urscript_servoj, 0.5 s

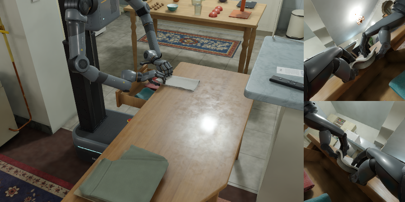R joints 6 30 -64 78 -107 -38 141, 442 11 728, 63 32 -71, 64 30 70, 28, tips 17 26 123, 26 69 124, 6 71 124, -15 68 121. L joints 14 50 -72 81 -114 -42 165, 447 96 730, 60 -39 -70, -60 37 -71, 7, tips 18 -40 119, 25 -63 123, 6 -65 123, -14 -64 121. Torso joints 691. Base. Camera 982 -1447 1657, -31 76 -57, 93 37 -1
servoj([0.1056, 0.5316, -1.1145, 1.3588, -1.8643, -0.6573, 2.4615]) # right
rq_move(181) # right
set_thumb([0.017, 0.026, 0.123]) # right
set_index([0.026, 0.069, 0.124]) # right
set_middle([0.006, 0.071, 0.124]) # right
set_ring([-0.015, 0.068, 0.121]) # right
servoj([0.2514, 0.8806, -1.2563, 1.4123, -1.9963, -0.7285, 2.8819]) # left
rq_move(237) # left
set_thumb([0.018, -0.040, 0.119]) # left
set_index([0.025, -0.063, 0.123]) # left
set_middle([0.006, -0.065, 0.123]) # left
set_ring([-0.014, -0.064, 0.121]) # left
set_torso([0.691])
set_base([0.000, 0.000, 0.0000])

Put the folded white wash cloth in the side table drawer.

servoj([0.0951, 0.5332, -1.1109, 1.3769, -1.8570, -0.6542, 2.4415]) # right
rq_move(255) # right
set_thumb([0.020, 0.057, 0.112]) # right
set_index([0.024, 0.049, 0.118]) # right
set_middle([0.006, 0.061, 0.122]) # right
set_ring([-0.014, 0.062, 0.121]) # right
servoj([0.2442, 0.8880, -1.2510, 1.4354, -1.9869, -0.7215, 2.8637]) # left
rq_move(239) # left
set_thumb([0.017, -0.040, 0.121]) # left
set_index([0.025, -0.059, 0.123]) # left
set_middle([0.006, -0.062, 0.124]) # left
set_ring([-0.014, -0.060, 0.121]) # left
set_base([0.000, 0.000, -0.0002])
